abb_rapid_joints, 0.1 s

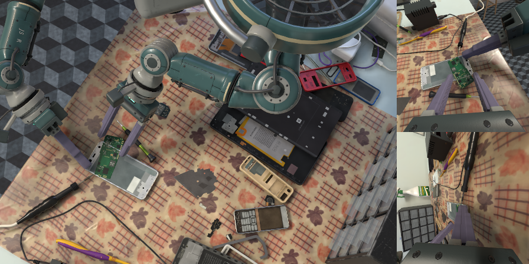R joints 49 8 -37 46 -96 60 17, 469 31 21, 20 81 -55, -13 -54 -83, 0. L joints 66 32 -93 116 -155 76 81, 402 61 31, 63 -12 -77, -19 -98 0, 50. Torso joints 456. Camera 600 310 1056, -28 -10 -95, -50 87 6
T_ROB_R: MoveAbsJ [48.6,7.6,-37.1,46.0,-95.5,60.5,17.1], vmax, fine, tool0;
T_ROB_R: g_MoveTo 0.0;
T_ROB_L: MoveAbsJ [65.9,32.2,-93.1,116.0,-154.9,76.4,81.3], vmax, fine, tool0;
T_ROB_L: g_MoveTo 49.9;
Set_torso [456.0];

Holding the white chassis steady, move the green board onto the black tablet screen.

T_ROB_R: MoveAbsJ [48.5,7.6,-37.3,46.1,-95.8,60.4,17.4], vmax, fine, tool0;
T_ROB_R: g_MoveTo 0.1;
T_ROB_L: MoveAbsJ [64.1,26.4,-92.0,114.5,-156.6,87.1,90.1], vmax, fine, tool0;
